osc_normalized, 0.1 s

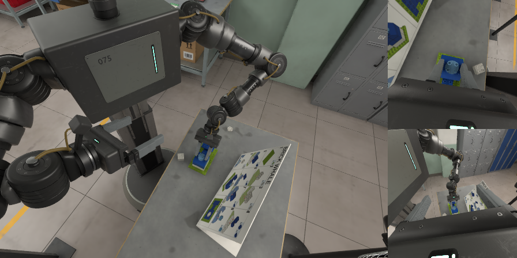R 338 -80 1329, -19 93 -31, 94 26 22, 110. L 314 156 891, 25 -52 -82, -90 -44 0, 40. Base. Camera 620 -146 1715, -45 36 -82, 60 80 3

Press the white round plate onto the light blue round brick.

[0.000, 0.000, 0.000, 0.000, 0.000, 0.000, -1.00, -0.003, 0.027, 0.054, 0.000, 0.000, 0.056, 0.16, 0.000, 0.000, 0.000]
